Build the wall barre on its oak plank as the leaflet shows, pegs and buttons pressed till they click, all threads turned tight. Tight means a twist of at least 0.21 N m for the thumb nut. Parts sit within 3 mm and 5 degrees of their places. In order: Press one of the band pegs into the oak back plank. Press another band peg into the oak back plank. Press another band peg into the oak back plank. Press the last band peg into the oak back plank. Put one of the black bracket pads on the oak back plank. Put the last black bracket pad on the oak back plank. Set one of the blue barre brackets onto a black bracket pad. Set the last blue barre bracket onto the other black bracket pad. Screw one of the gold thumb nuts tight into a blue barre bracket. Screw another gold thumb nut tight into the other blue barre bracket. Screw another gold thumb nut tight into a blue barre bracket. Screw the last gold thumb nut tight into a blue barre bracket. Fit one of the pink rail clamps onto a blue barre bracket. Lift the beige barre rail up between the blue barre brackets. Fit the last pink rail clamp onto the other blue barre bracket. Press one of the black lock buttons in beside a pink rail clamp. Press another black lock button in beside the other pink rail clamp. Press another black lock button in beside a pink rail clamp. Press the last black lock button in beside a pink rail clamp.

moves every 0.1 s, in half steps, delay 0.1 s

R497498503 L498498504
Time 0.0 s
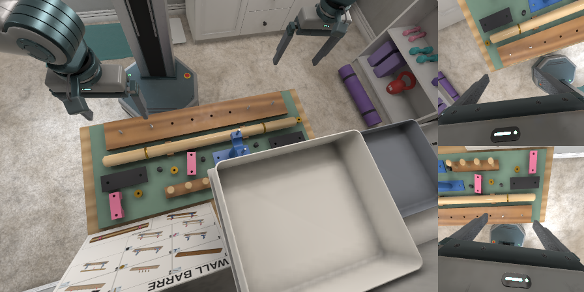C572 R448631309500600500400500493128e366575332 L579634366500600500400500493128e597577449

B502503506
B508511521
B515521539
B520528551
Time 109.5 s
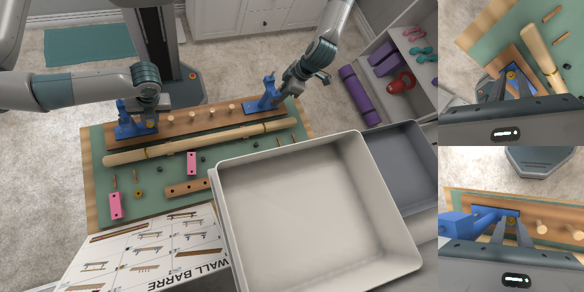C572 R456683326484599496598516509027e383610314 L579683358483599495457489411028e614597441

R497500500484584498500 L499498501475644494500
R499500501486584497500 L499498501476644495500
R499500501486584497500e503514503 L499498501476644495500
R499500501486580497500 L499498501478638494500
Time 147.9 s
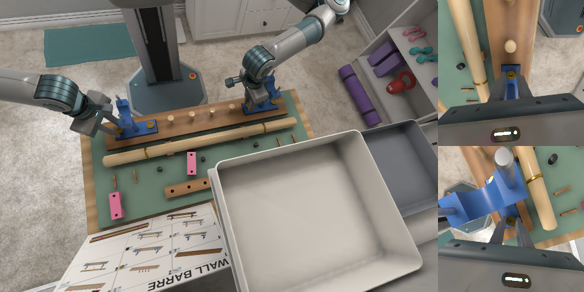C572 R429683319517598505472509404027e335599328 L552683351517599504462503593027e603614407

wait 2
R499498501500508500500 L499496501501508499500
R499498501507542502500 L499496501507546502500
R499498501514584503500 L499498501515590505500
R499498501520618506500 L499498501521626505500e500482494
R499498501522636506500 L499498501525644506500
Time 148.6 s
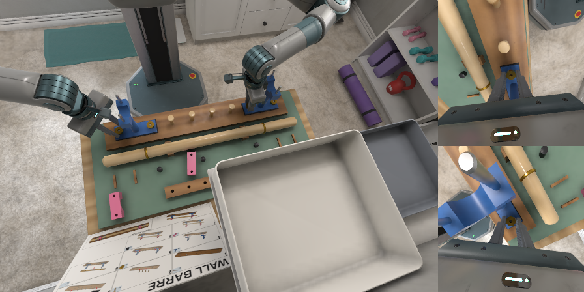C572 R429683319517599504443513419027e335600328 L552683351517599504496497600028e603613406

R500498503524642505500 L499498501527650505500
R500498503524644505500e499510501 L499498501527654505500
R500500503524644505500 L499498501527654505500
R500500503525644506500 L499498501527654508500e500476492
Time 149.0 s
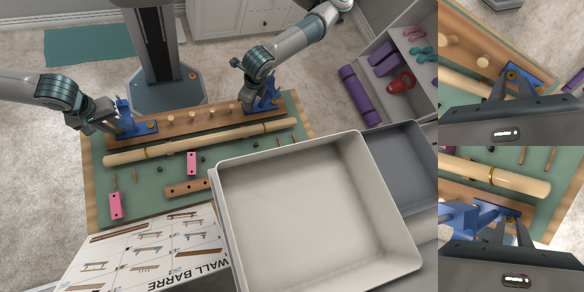C572 R429683319516599504403517482027e335602328 L552683351517598504569485571028e603610406

R500500503527644505500 L500498503527654508500
R500500503525646504500e501512501 L500498503527654508500
R500500503525646504500 L500498503527654505500
R500500503524646505500 L500498503527654505500
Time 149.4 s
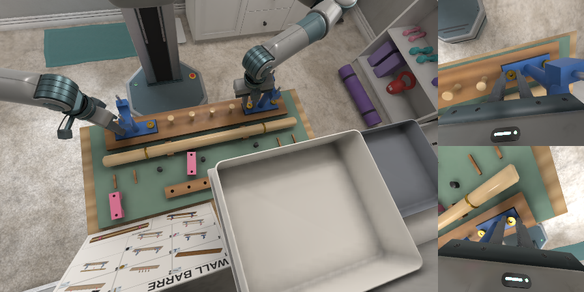C572 R429683319517599504418511556027e334603329 L552683351516599504599484496028e603607405

R500500503525644506500e504508499 L500498503527656505500
R500498503525644506500 L500498503528656507500
R500498503525644506500 L501498501527654508500e497478491
R500498503524646505500 L501498501527654508500
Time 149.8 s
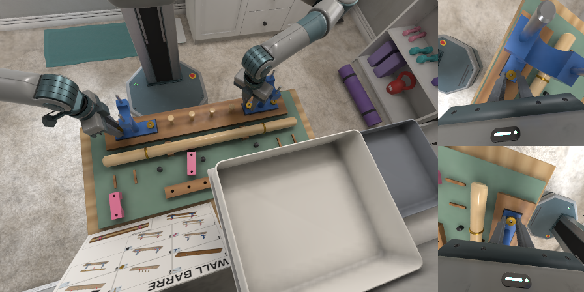C572 R429683319516599505480499598027e334605329 L552683351517598504564492424028e603605404

R501498501524646505500 L500498500525654506500
R501500501524646505500 L500498500525654506500
R501500501525646506500e504510499 L500498500527654505500
R501500501525644506500 L499498501527654505500
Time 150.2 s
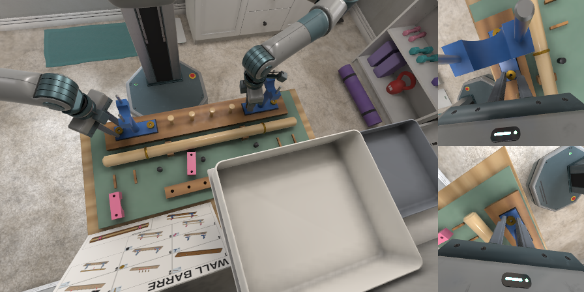C572 R429683319517599504554488584027e334607330 L552683351517599504489506401028e603602404

R501500501525644506500 L499498501527654505500e499482493
R500500503524644505500 L500498503527656505500
R500500503524646505500 L500500503528656507500
R500500503524646505500 L500500503528656507500
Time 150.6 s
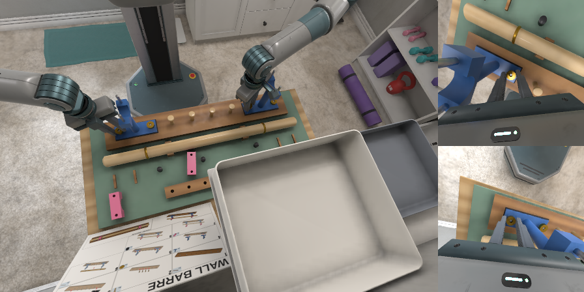C572 R429683319516599504596483522027e334608330 L552683351517598504420516442028e603600403

R500500503525646504500e497514503 L500500503528654507500e496482493
R500500503524646505500 L500500503527654505500
R500500503524646505500 L500500503527654505500
R500500503525644506500e503512500 L500500503524646505500
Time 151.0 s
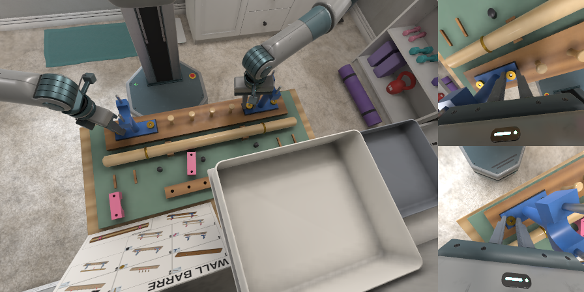C572 R429683319517599504584488446027e334610330 L552683351517599504403516521028e603597403

R500500503525644506500 L501498501518610505500
R500500503524638505500
R500498503518602505500 L501498501
R499498501511562503500
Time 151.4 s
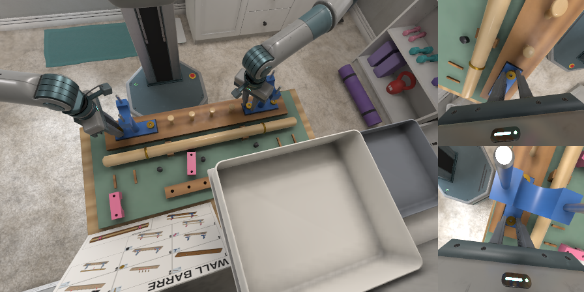C572 R429683319517599504528499404027e334612331 L552683351516599504423510563028e603596403

hold
hold
hold
hold
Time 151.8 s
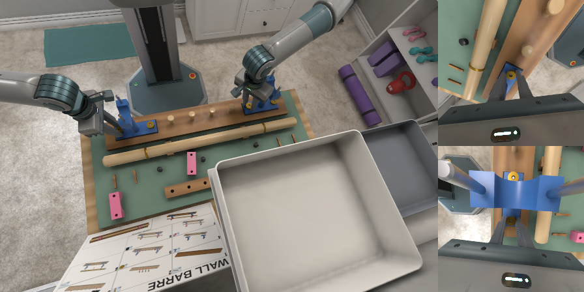C572 R429683319516599504516502401027e334613331 L552683351516599504424510564028e603596403

R500500503493458498509e500492497 L501498501493454496508
R500500503486414497500 L501498501485410495500
R501498501479378495500 L500498503478370494500e496512496
R500498500478362494500 L499500501475354494500
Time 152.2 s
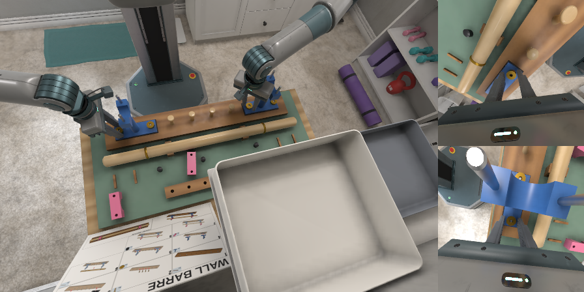C572 R429683319516599504547496412036e334611330 L552683351517598504407514534036e603597403

R500498500476358492500 L499498501475348494500
R499498501476356492500e500486497 L499498501475346494500
R499498501475356494500 L499498501475346494500
R500498503475356494500 L499498501472346493500e499514501
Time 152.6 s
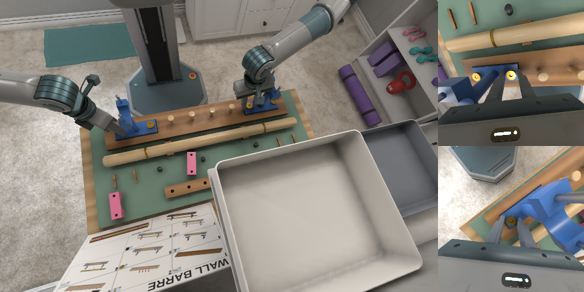C572 R429683319517598505594485469036e334610330 L552683351517598505412517455036e603599403

R500498503475356494500 L499498501472346493500
R500498503475356494500 L500498503472346493500
R499498501475354494500 L500500503475346494500e499512499
R499498501475354494500e502490496 L500500503475346494500
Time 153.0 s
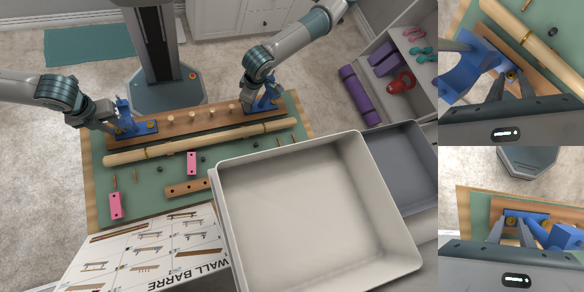C572 R429683319517599504588483544036e334608330 L552683351517598504474509404036e603602404

R499498501475354494500 L500498500475346494500
R500498500475356494500 L499496501472346493500
R500498503475356494500 L499498501472346493500
R500498503476356495500e506488495 L500498503472346493500
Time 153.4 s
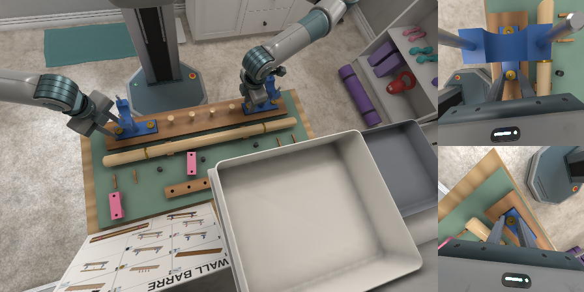C572 R429683319517598504532491594036e334606329 L552683351517599504552495415036e603604404

R500498503476356495500 L499500501473346492500
R500498500476354495500 L499498501473346492500
R500498500475354494500e504488496 L499498501475346494500
R499498501475354494500 L500498500472346493500e499514501
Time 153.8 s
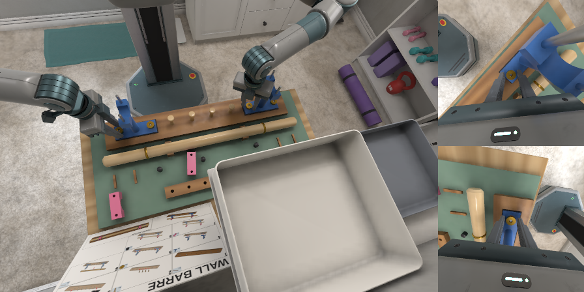C572 R429683319516599504457503590036e335605329 L552683351517598504597484481036e603607405

R499498501475356494500 L500498503472346493500
R499498501475356494500 L500498503472346493500
R499498501476356495500 L500498503475346494500
R499498501476356495500e504490496 L500500503475346494500
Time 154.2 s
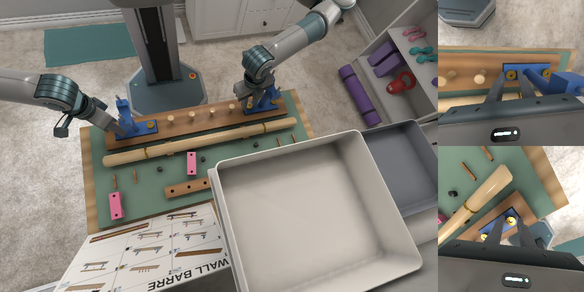C572 R429683319517598504407514535036e334603329 L552683351517599504579484559036e603610406

R500498503476356495500 L500498500475346494500
R500498503475354494500 L499498501473346492500e497518500
R500500503475354494500 L499498501473346492500
R499498501475354494500e503490497 L499498501475352494500
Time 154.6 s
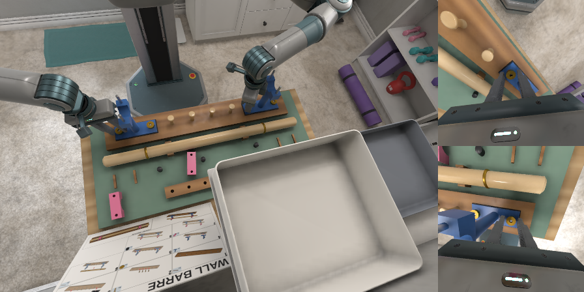C572 R429683319517598504410517459036e335602329 L552683351517598504510494599036e603613406

R499498501475356494500 L499500501482390495500
R500498500476362495500 L500498500489434497500
R500500503483398497500
hold
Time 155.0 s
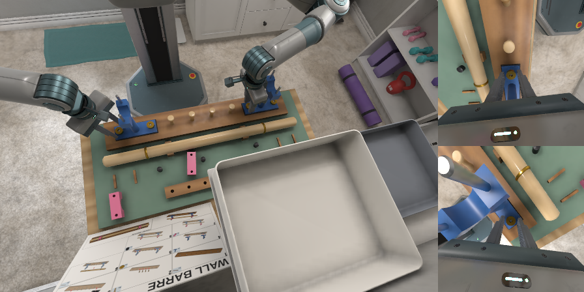C572 R429683319517598504461511409036e335600328 L552683351517598505464502593036e602615406

R499498501496474498500
hold
hold
hold
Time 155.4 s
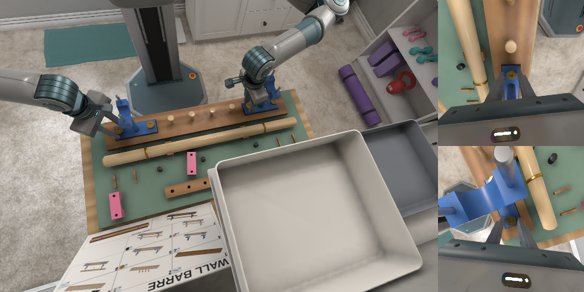C572 R429683319517598504472509405036e335600328 L552683351517598505462502593036e602615406

hold
R500498503500500500464 L500498503500500500490
hold
R500500503
hold
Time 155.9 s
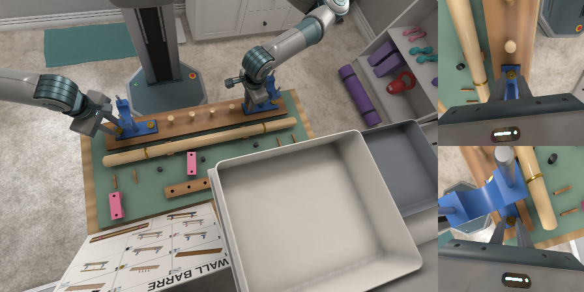C572 R429683319517598505472509405026e335600328 L552683351517598505462502593027e602615406

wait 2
R499500501501508501500 L499498501500508500500
R499500501507544502500e506496497 L499498501507546502500
R499500501514586503500 L499498501514590503500
R499500501521622505500 L499498501521626505500e503478494
R500500503527640505500 L499500501525644506500
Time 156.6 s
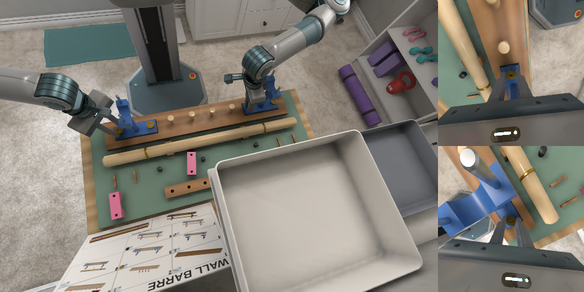C572 R429683319517599503442512420026e335600328 L552683351517598504497497600027e603613406

R500500503527646505500 L500500503525650506500
R500500503528648504500e501514501 L500498503525652506500
R500500503527650505500 L500498503527654505500
R500500503527650502500 L500498503527654505500
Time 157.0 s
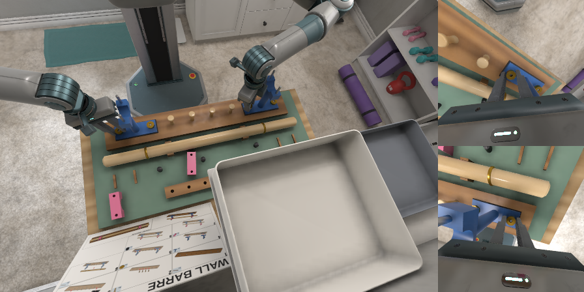C572 R429683319516599504402516485026e335602328 L552683351517599504569486571028e603610406

R500500503525650504500e496510504 L500498503527654505500e499478490
R500500503525650504500 L500498503528654507500
R500500503527650505500 L500498503528654507500
R500500503527650505500 L500498503527656505500
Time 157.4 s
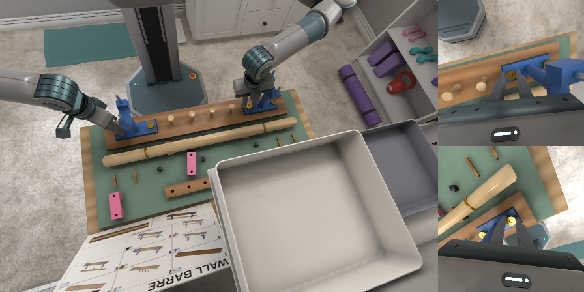C572 R429683319517598504422511561026e334603329 L552683351517599504599484496028e603607405

R499500501525650506500e503512500 L500498503527656505500
R499502501525650506500 L499498501525654506500
R499500501527650508500 L499500501527654505500e499478490
R500500503528650507500e504510499 L499500501528654507500
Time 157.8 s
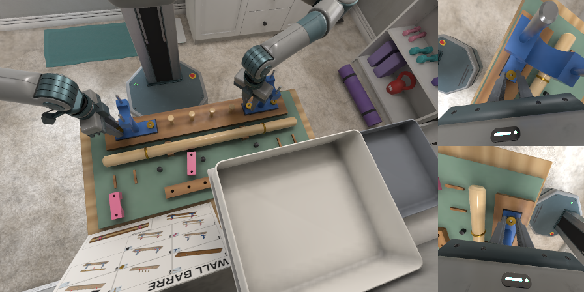C572 R429683319517599504488498599026e334605329 L552683351517598504565492424028e603605405

R500500503528650507500 L499500501528654507500
R500498503527650505500 L500498503528654507500
R501498501527650505500 L500498503527654508500
R501498501527650505500e499510501 L500498503525654506500
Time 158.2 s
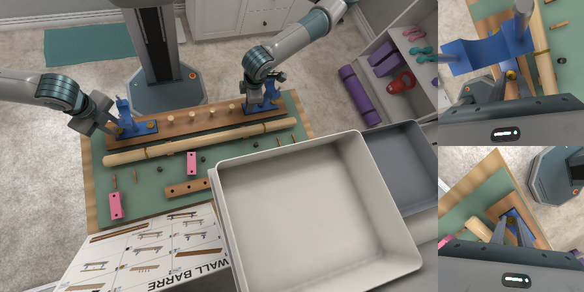C572 R429683319516599504562487577026e334607329 L552683351517599504489506401028e603602404

R500500503527650505500 L500498503527654505500
R500500503525646504500 L500498503527654505500
R500500503523630504500 L500498503527654505500
R500500503518610502500 L500500503528654507500e496482490
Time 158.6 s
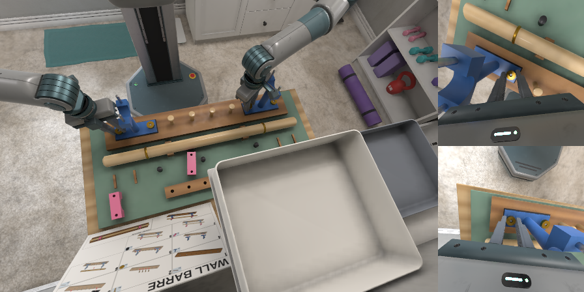C572 R429683319516599504598484510026e334609330 L552683351517599504420516442028e603600404

R500500503516594502500 L500500503527656505500
R500500503516586502500e499504501 L500500503527656505500
R500500503514582503500 L500500503527656505500
R500500503514582503500 L500500503527646505500
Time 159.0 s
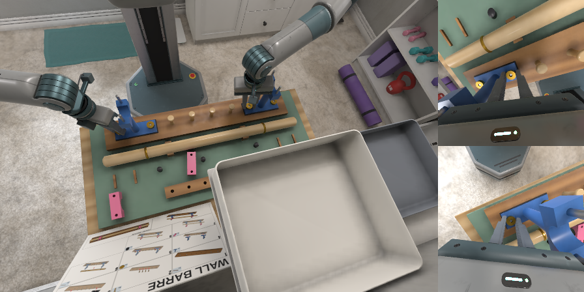C572 R429683319517598504591486462026e334610330 L552683351516599504403515521028e603597403

R499500501514582503500 L500500503520608503500
R500500500514578503500 L500500503513564502500
R500500500510560502500
hold
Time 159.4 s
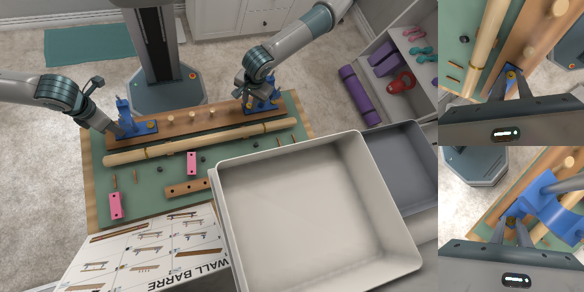C572 R429683319516599505570492429027e334611330 L552683351517599504423510563028e603596402

L499498501500504500500
hold
hold
hold
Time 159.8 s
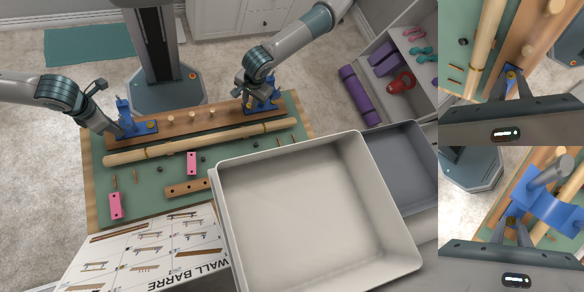C572 R429683319516599504564493424027e334611330 L552683351517598504424510564028e603596402

R499500501503514500500 L499498501493454498508
R499500501506528500500 L499498501485408495500e500508500
R499500501507542502500 L500498503478370494500
R499500501507544502500 L500498500475354494500e500508500
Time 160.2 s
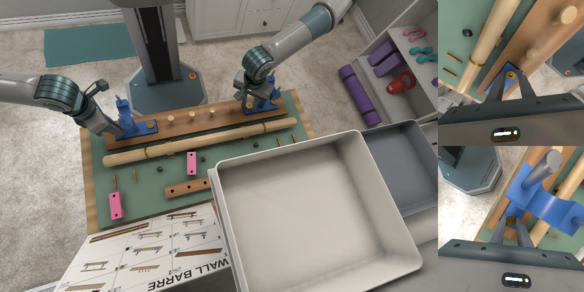C572 R429683319517598505556495417027e334611331 L552683351517598505407514534036e603597402

R500500503504534502500 L500500500472350493500
L500500500472348493500
L499498501472346493500
L500498503473346495500
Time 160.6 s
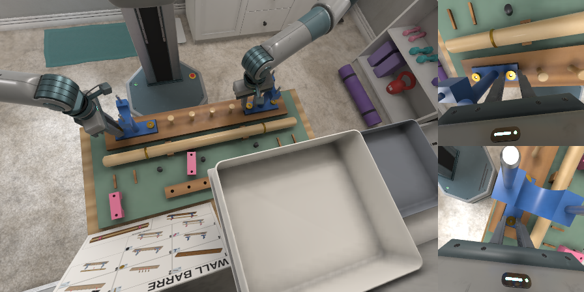C572 R429683319517599504544497410026e334612331 L552683351517598504412517455036e603599403

L500498503473346495500e497516500
L499498501473346495500
L499498501475346494500
L499498501475346494500
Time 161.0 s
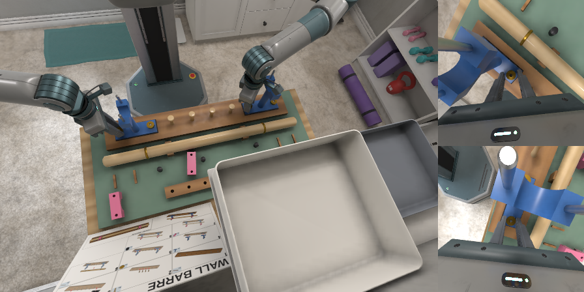C572 R429683319517599504543497410026e334612331 L552683351517598504474508404036e603602404

L500498503475346494500e500518503
L499498501472346493500
L500498503472346493500
L499498501472346493500e499514501
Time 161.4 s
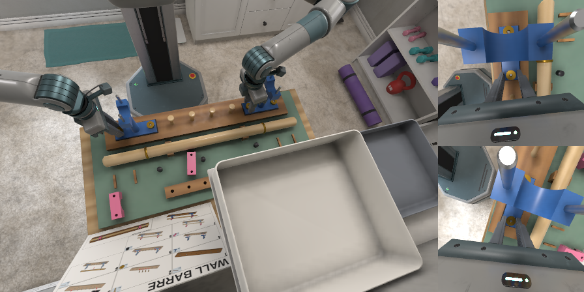C572 R429683319517599504543497410026e334612331 L552683351517598504552495415036e603605404

L500498500472346493500
L500498500475346494500
L499498501475346494500
L500498503475346494500e497518500
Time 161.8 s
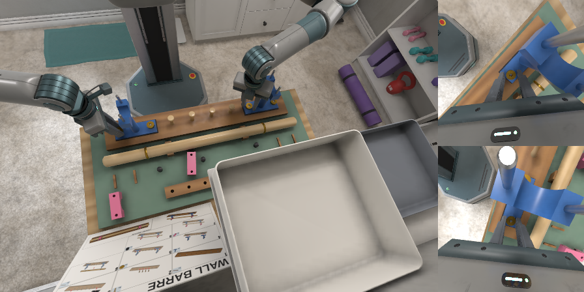C572 R429683319517599504543497410026e334612331 L552683351517599504597484481036e603607405

L499500501472346493500
L499498501472346493500
L500498503473346492500
L500498503475346494500e497516500
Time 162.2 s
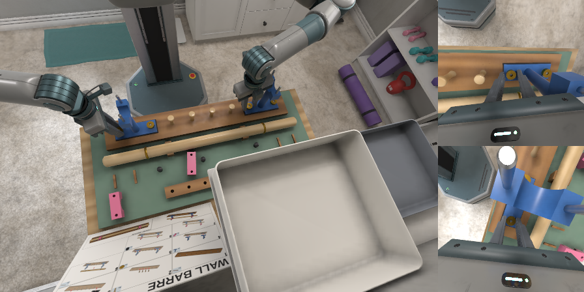C572 R429683319517599504543497410026e334612331 L552683351517599504579484559036e603610406

L499498501475346494500
L499498501473346492500
L499498501473346492500
L499498501475352494500e497516500
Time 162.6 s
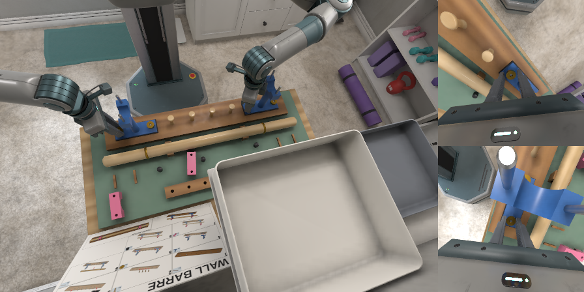C572 R429683319517599504543497410026e334612331 L552683351517598504510494599036e603613406

L499500501480390497500
hold
L500498503496472498500
L500498503499490499500
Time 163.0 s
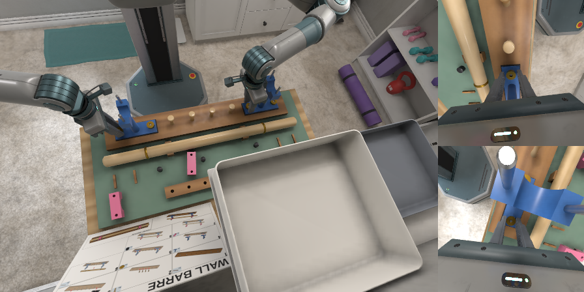C572 R429683319517599504543497410026e334612331 L552683351516599504464502593036e603614406

hold
hold
hold
R499500501500502500510 L499498501500500500490
R499500501500502500509
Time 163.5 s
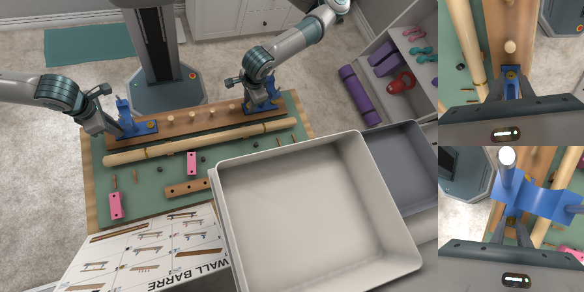C572 R429683319517599504543497410026e334612331 L552683351517598504463502593031e603614406

hold
hold
R500498500499492499500e503492497
R500498500492454497500
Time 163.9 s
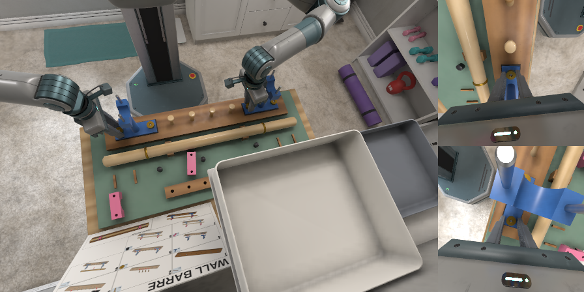C572 R429683319517599504543497410035e334612331 L552683351517598504463502593027e603614406

R499498501485410495500 L499498501501508501500
R500498503479374495500 L499498501507546502500
R500498503475356494500e504490496 L499498501515590505500
R501498501475350494500 L499498501521626505500
